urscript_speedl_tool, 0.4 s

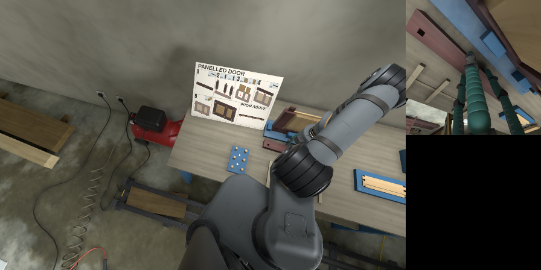R 478 872 303, 0 100 0, 32 0 95, 65. Base. Camera 1719, 0 91 41, 100 0 0

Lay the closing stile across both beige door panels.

speedl(in_tool([0.000, 0.001, -0.020, 0.00, 0.00, 0.00]), a=5)
rq_move(156)
set_base([0.000, 0.000, 0.000])
